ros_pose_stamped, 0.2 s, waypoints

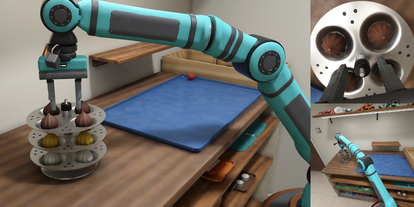R 524 795 175, 0 0 -100, 56 83 0, 50. Camera -189 1239 492, 63 -69 -35, -73 -69 3
pose: {position: {x: 0.5237, y: 0.7952, z: 0.1750}, orientation: {x: 0.291, y: 0.957, z: -0.001, w: 0.000}}
gripper: {position: 0.0497}

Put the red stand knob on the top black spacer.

pose: {position: {x: 0.5239, y: 0.7942, z: 0.1814}, orientation: {x: 0.291, y: 0.957, z: -0.002, w: 0.001}}
